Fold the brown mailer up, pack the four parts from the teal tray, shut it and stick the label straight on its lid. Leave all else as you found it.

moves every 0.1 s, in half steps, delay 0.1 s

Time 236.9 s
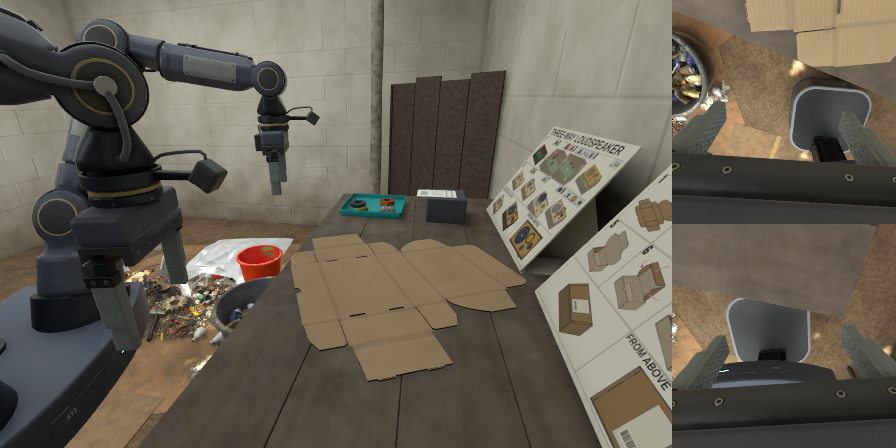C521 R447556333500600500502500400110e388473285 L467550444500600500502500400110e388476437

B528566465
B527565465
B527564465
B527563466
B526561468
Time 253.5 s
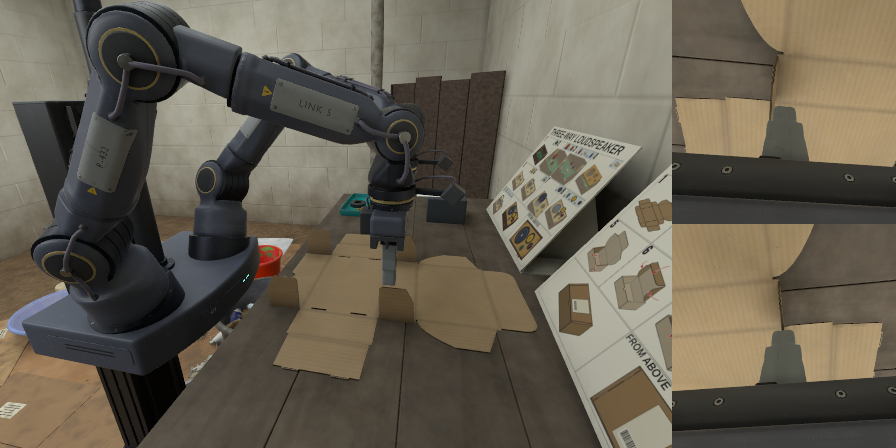C521 R519572368500600500475500403000e445487358 L532572419500600500475500403000e476490469

hold
R475504459 L499506552
R452510419 L500512603
R439516401 L501514630
R438520408 L494518626
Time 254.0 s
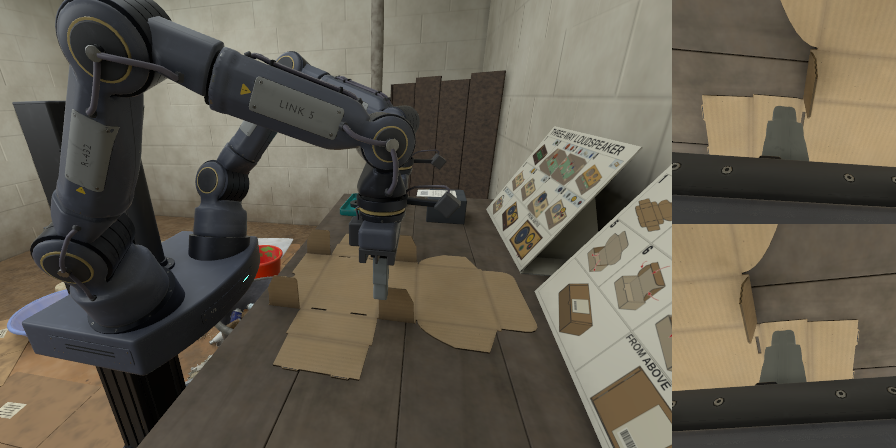C521 R513573357501600500475500403000e441485354 L532573432500600500475500403000e474488476

R429532422 L479532614
R419542433 L462544602
R411552449 L449552591
R414556458 L446556579
R442550478 L461550547
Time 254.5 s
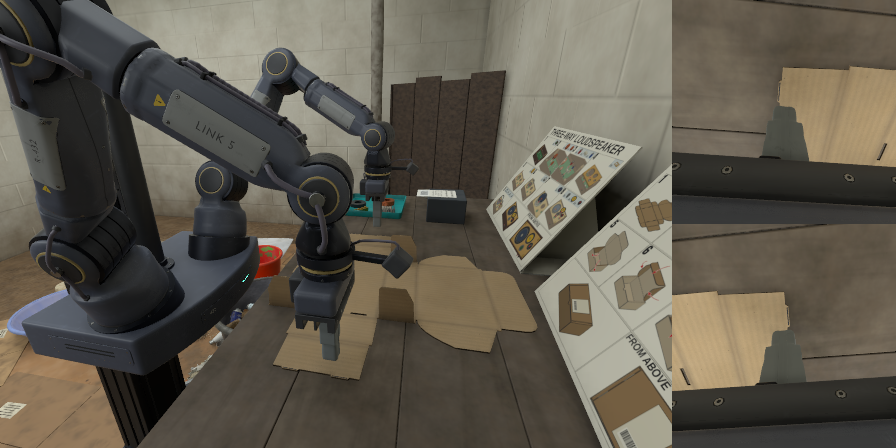C521 R492584339501600500475501403000e428482345 L524584460500600499475499403000e465484490

R480534497 L484534513
R500518509 L495520491
R503506514 L495506487
R500500513 L494498488
R501498511 L495498491
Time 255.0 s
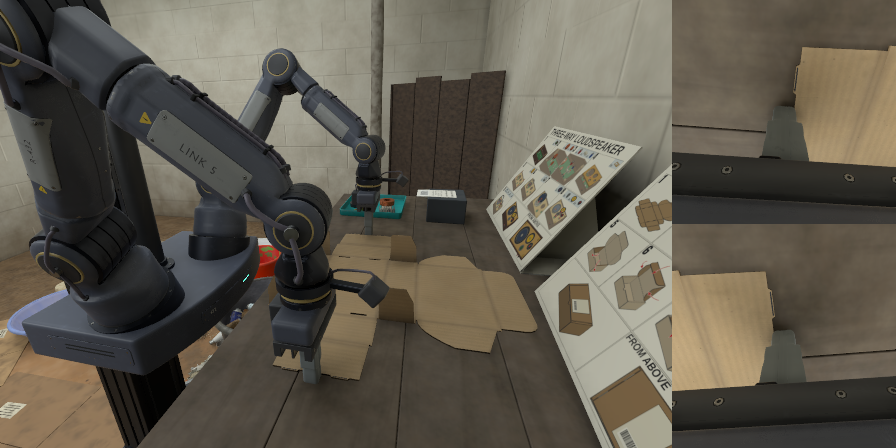C521 R488591338500600500475500403000e428482343 L520591463500600500476500403000e465484492

R503494510 L497494490
R503490510 L497490490
R501482511 L496480488
R500474513 L495472487
R502466517 L495466482
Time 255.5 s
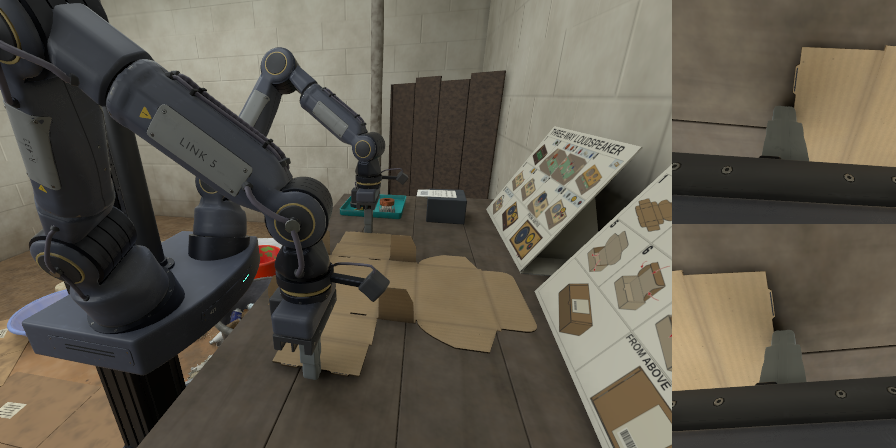C521 R488588338500600499475499403000e427481344 L520588462500600501476501403000e464483492

R505462522 L493462477
R508460529 L491460469
R510460538 L487460462
R513466547 L485466454
R514474554 L485474447
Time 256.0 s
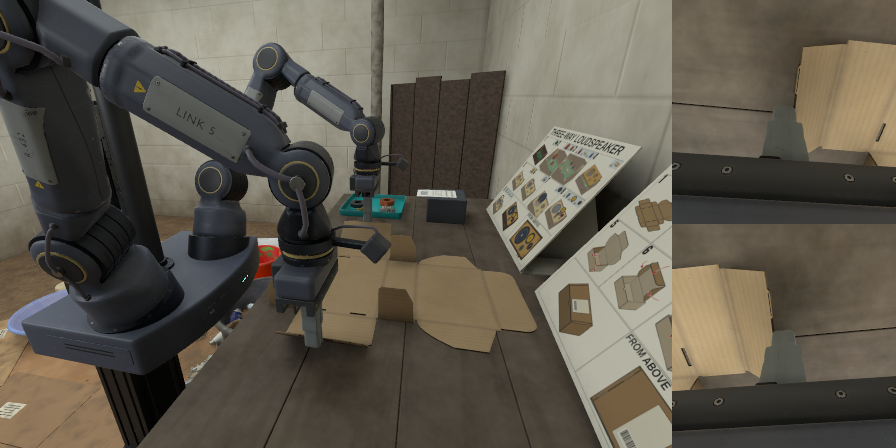C521 R490577345500600499475499403000e423478347 L518577456501600501476501403000e459480491

R515486557 L485486443
R515496557 L485498443
R514508554508498498500 L485508447492500502500e514508493
R513514547514498497500 L486516455488500504500
R509516540515500495500 L490522462484500504500
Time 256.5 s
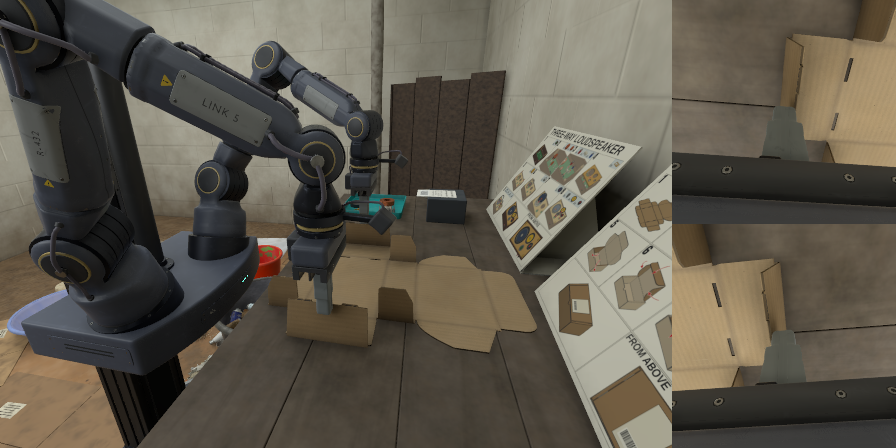C521 R493577358501600504475504403000e425479349 L515577443499600496476496403000e461481488

R507514537515500495500 L490518471484500504500
R508488543520500495500 L499488507484500504500
R511460553521500494500 L511462548484502504500
R517466574523500493500 L518470576482500505500
R522492596524500495500 L518500585482500505500
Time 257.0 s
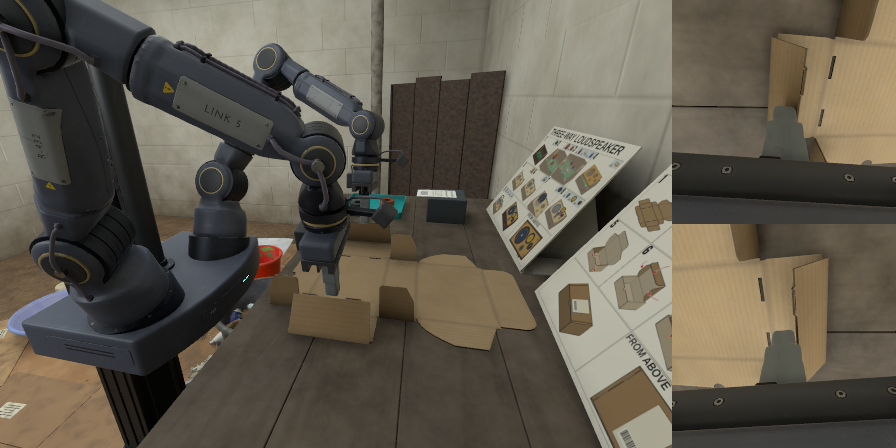C521 R497573371506597522476523406000e425479348 L516574448495598481476481405000e459481495

R528512605524500495500 L519534573480500505500
R526518604526500494500 L514552554478500505500
R523530598528500493500 L503564519476500505500
R521544586525500492500 L494560488476500505500
R515556562520500495500 L493538481484500504500
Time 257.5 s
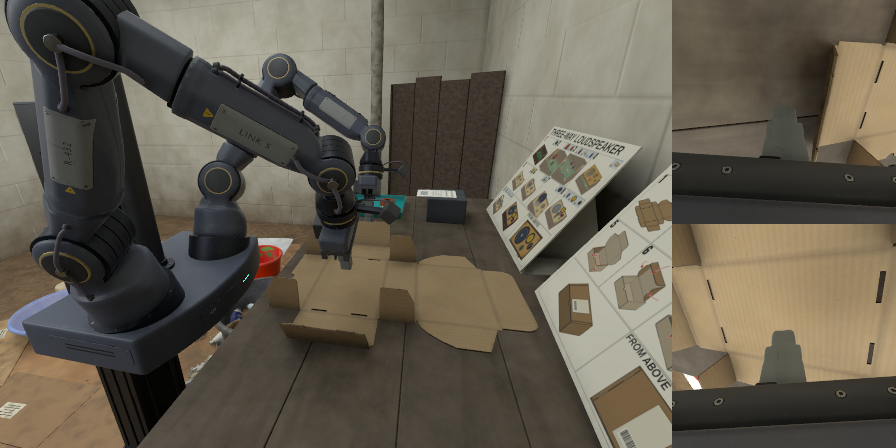C521 R504580398511589543478545413000e436484349 L519587458490592461477460411000e464488503

R506558535513500495500 L496512493
R500550513
R496534502
R497520499
hold
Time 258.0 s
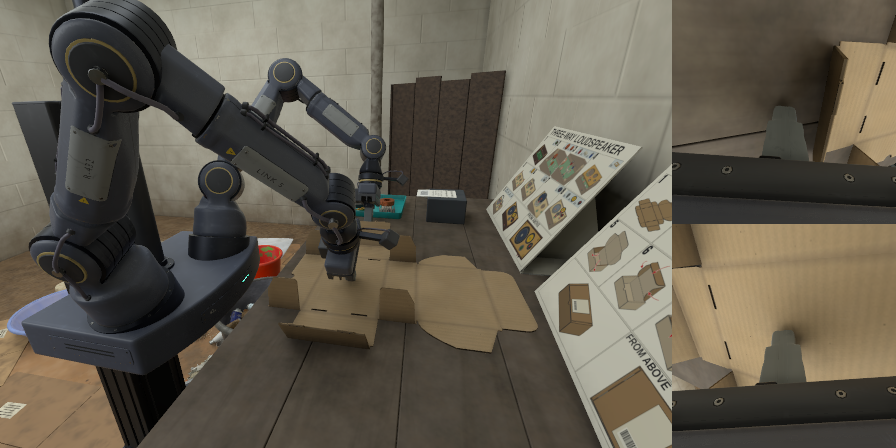C521 R505589403513586549479551416000e443489348 L518589457490591459477458412000e465489504

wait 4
L500498500
hold
hold
hold
L493496481495500503500
L487496462488500504500
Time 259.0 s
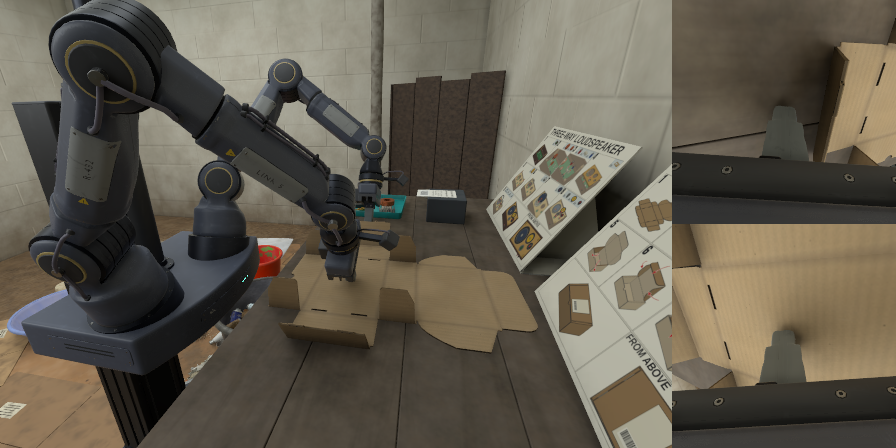C521 R505589403513586549479551416000e443489347 L519589457490591459478458412000e466489503

L484498454486498503500
L485496458486498503500
L490484471487500505500
L494470483487500505500
L492454479490500503500
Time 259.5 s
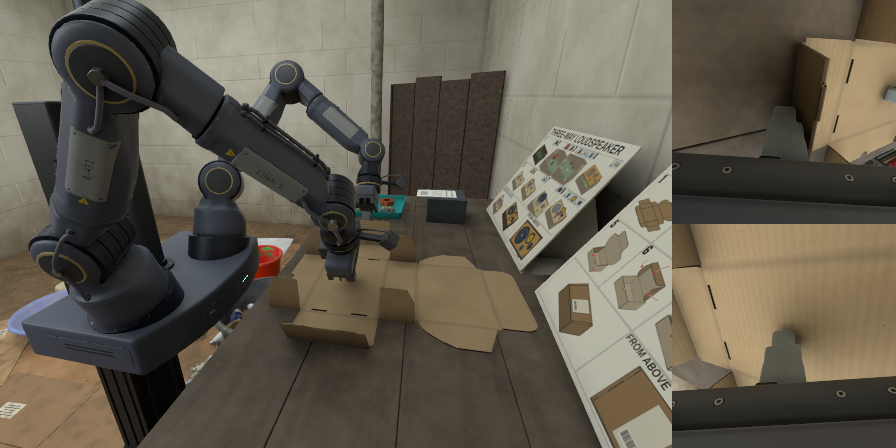C521 R505589403513586549479551416000e443489347 L516587448487585449480448417000e467490504

L490442467494500501500
L485442449502500499500
L483448435512500496500
L479462423526500494500
L478480421539500489500
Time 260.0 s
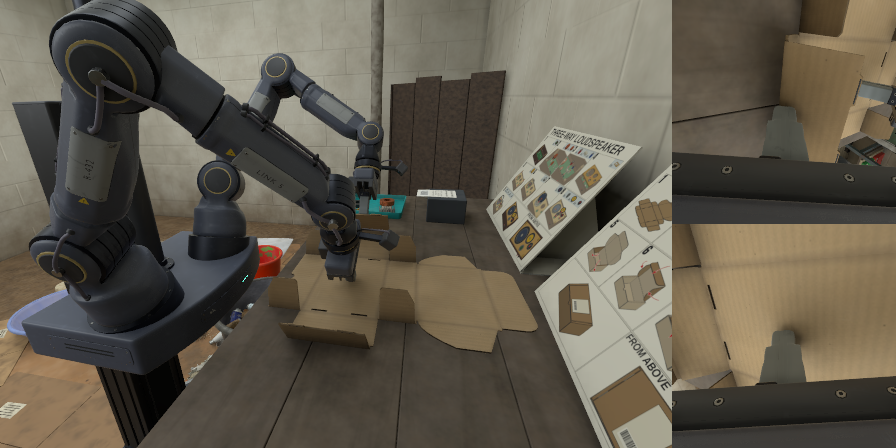C521 R505589403513586549479551416000e443489347 L513574437487585448480447418000e462485501

L477502420550500488500
L482510433548500489500
L495478487514500497500
L506434535472500507500
L507412532450500512500
